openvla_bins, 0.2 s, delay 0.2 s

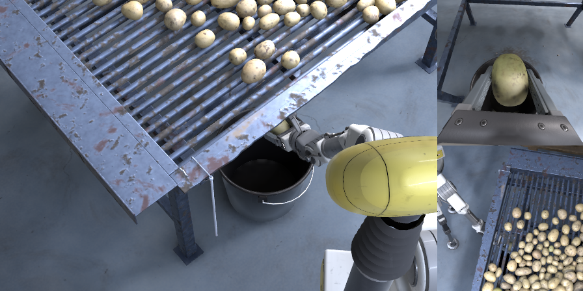R 149 -55 1981, -41 -28 87, 84 -48 25, 62. Camera 2154, -3 -50 -87

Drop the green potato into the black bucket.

129 137 144 128 128 128 167
